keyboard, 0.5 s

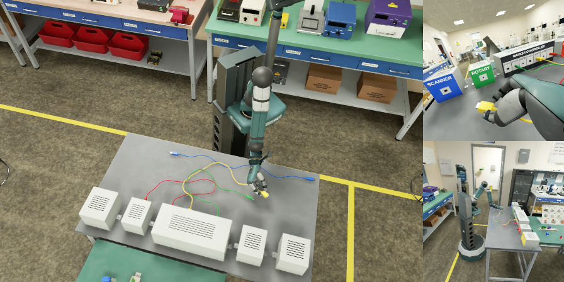R 255 1450 808, 53 56 -63, -76 0 -65, 8, tips 15 31 124, 15 62 126, 7 45 64. Base. Camera 2369, 0 79 61, 100 0 0

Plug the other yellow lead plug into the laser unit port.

> a43 r46 e5 x8
